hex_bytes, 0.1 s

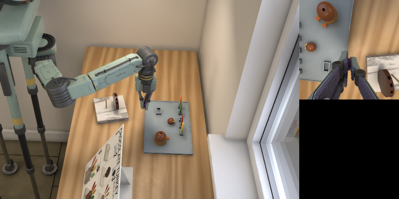R 40 1251 1271, 0 100 -7, -99 -1 -13, 4. Base. Camera 1377, 4 69 72, 100 -5 0

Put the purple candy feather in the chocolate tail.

7F59187F780A7207CAFF7800800800
